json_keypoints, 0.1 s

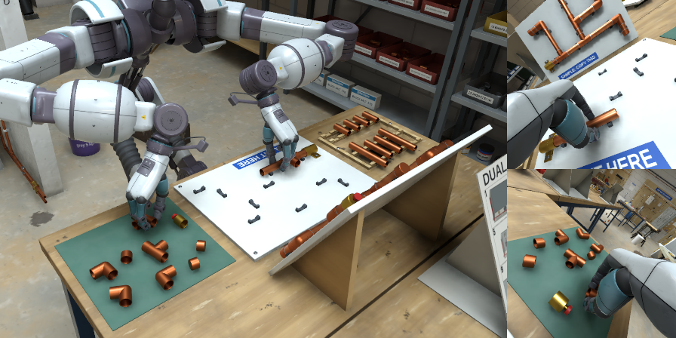R 661 -368 826, 0 1 -100, 28 -96 0, 8, tips 21 37 153, 23 78 154, 9 54 84. L 678 48 833, 0 0 -100, -100 -9 0, 9, tips 22 -38 153, 24 -78 155, 9 -56 78. Base. Camera 1481 -784 1607, -61 55 -57, 65 76 4
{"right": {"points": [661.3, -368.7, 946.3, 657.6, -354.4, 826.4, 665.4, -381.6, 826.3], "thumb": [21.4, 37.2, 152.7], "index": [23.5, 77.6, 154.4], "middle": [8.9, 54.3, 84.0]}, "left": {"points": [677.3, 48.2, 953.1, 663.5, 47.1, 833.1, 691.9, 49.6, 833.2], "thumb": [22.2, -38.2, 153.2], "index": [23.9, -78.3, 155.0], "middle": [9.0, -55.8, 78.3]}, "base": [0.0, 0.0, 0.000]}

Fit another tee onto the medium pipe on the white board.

{"right": {"points": [661.4, -368.7, 946.4, 658.7, -358.4, 826.5, 664.3, -377.7, 826.4], "thumb": [23.3, 53.4, 148.3], "index": [26.0, 61.7, 149.5], "middle": [8.8, 54.2, 80.6]}, "left": {"points": [677.4, 48.4, 953.1, 661.7, 47.0, 833.1, 693.8, 49.8, 833.2], "thumb": [22.2, -35.1, 153.2], "index": [23.9, -81.8, 155.0], "middle": [9.0, -55.8, 78.2]}, "base": [0.0, 0.1, 0.000]}
